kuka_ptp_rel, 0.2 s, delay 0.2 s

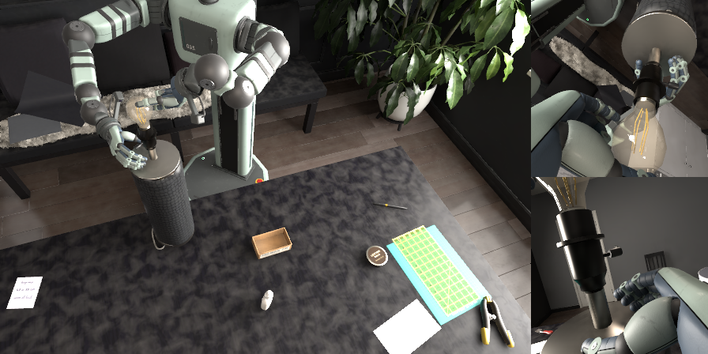R joints 94 20 73 73 -11 -17 -19, 601 118 432, -25 91 -34, 90 35 28, 56, tips 16 6 105, 18 74 106, 3 75 105, -9 77 102. L joints 128 27 34 43 -71 -84 -139, 587 151 602, 56 -79 -25, 62 21 75, 47, tips 12 1 104, 12 -80 105, 5 -37 60, -8 -34 53. Torso joints 825. Camera 1054 625 1200, -56 -20 -81, -42 90 7

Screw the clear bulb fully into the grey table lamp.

R: PTP_REL {A1 -0.11, A2 -0.04, A3 -0.03, A4 -0.07, A5 -0.08, A6 -0.02, A7 -0.06}
R: GRIP(57.3)
L: PTP_REL {A1 6.98, A2 -5.71, A3 -16.28, A4 8.76, A5 -0.05, A6 14.51, A7 -2.86}
L: GRIP(47.8)
SET_torso({t1 1.0})
